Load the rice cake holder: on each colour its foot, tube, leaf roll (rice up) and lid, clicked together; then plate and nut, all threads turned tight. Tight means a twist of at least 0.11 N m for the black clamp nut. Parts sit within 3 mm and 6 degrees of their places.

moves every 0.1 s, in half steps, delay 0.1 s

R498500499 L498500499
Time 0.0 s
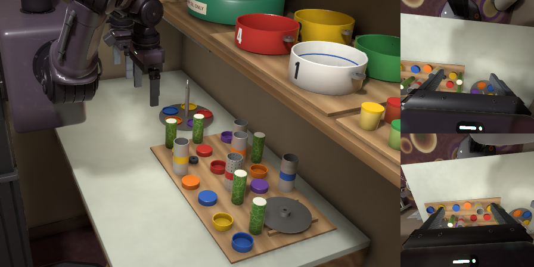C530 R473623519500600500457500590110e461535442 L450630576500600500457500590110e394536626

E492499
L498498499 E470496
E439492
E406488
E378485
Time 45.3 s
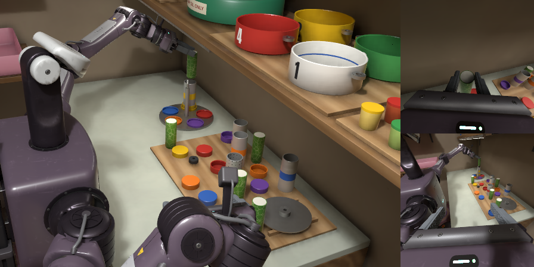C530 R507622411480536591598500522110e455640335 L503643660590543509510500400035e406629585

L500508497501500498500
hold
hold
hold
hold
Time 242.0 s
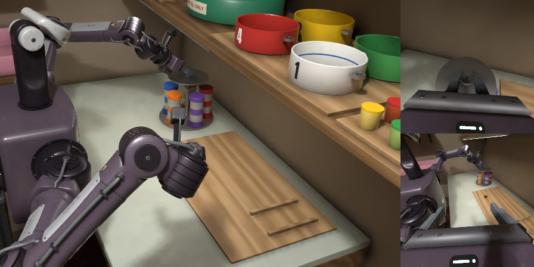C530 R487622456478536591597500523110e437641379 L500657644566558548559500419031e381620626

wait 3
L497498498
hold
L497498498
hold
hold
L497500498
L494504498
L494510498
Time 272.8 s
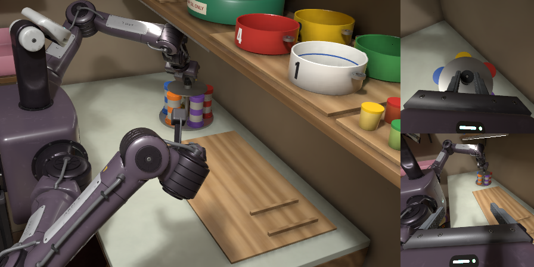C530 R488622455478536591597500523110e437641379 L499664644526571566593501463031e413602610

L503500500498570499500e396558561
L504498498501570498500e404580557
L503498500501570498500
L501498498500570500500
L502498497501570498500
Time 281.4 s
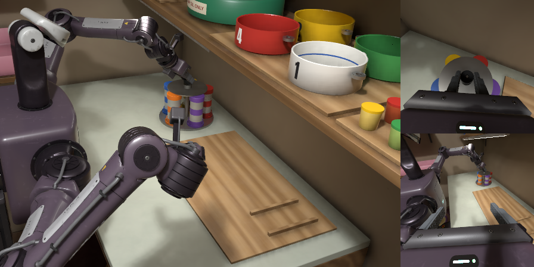C530 R487622456478536591597500523110e437641379 L500664644553571546565500424031e392612622

L501500498500566500500
L502500497501566498500
L502500497501566498500
L501500496500566500500
L501500496500566500500
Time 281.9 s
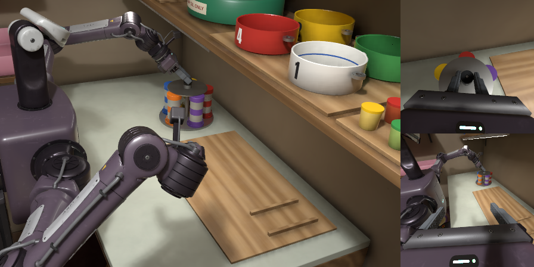C530 R487622456478536591597500523110e437641379 L500664643570571506508500400031e378626627

L501500496500566500500e532482497
L501502496500566500500
L498502496502566501500
L498504496502564501500
L498502496500560500509
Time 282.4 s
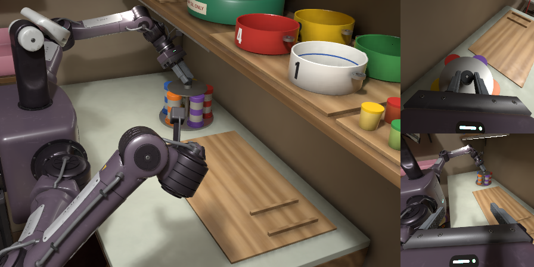C530 R487622456479536591597500523110e437641379 L500664642560571463447500415031e389621626

L500502497500536500500
L500500497501512498500
hold
L498500499500494500500
L500502500500468503500
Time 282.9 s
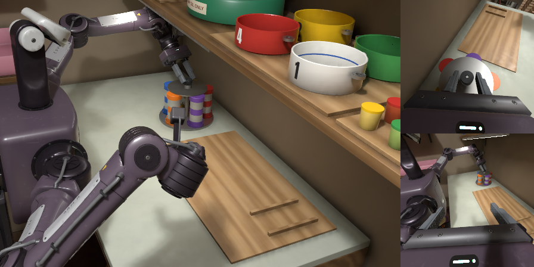C530 R487622456478536591597500523110e437641379 L500664642551570450430500429040e402616622

L502500501502442501500
L496496505500426500500
L498494506500410500500
L501496506501398498500
L502498504501394498500
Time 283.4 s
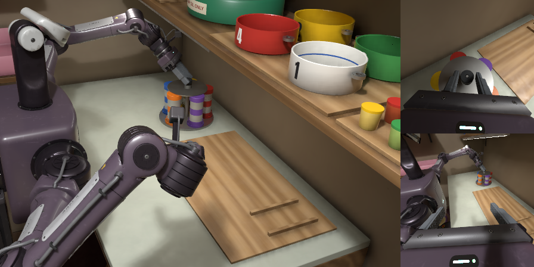C530 R487622456478536591597500523110e437641379 L500664643570571491487499401040e382626628

L499498504500394500500
L498500506500396500500e572444485
L496500505502400501500
L495498503502410501500
L496500502502418501500e626436443
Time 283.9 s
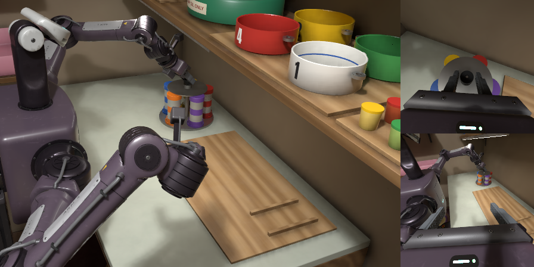C530 R487622456478536591597500523110e437641379 L500664644548571552574499433040e392619625

L495500503502432501489e608426427
L493496502502460501500
L493496502500486500500
hold
hold
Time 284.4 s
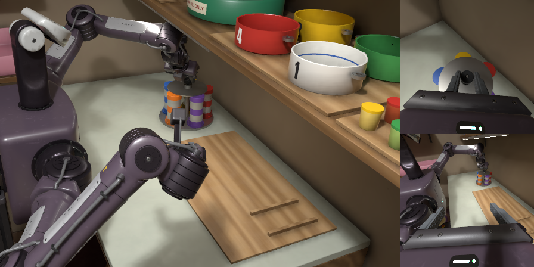C530 R487622455478536591597500523110e437641379 L499664644523571567594500467031e413606614

hold
L499500502500500500497
hold
hold
L502500501500528500500e456496514
L502500501500556500500
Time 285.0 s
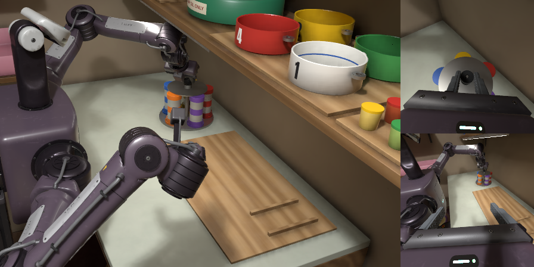C530 R487622456478536591597500523110e437641379 L499664644523571567594500467031e413606614

L503500500498566499500
L501502498498566499500
L502500497500568500500e415570543
L502500497500568500500
L502500497500566500500
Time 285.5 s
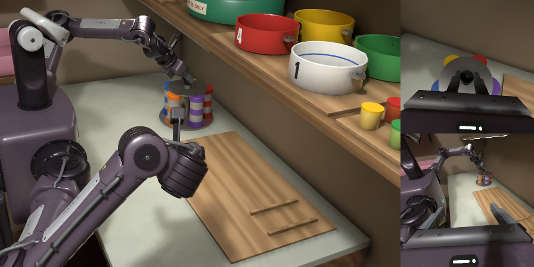C530 R487622456478536591597500523110e437641379 L500664644556571543561500420031e388616624

L502500497501566498500
L502500497501566498500
L501500496500566500500
L501500496500566500500
L501500496500566500500
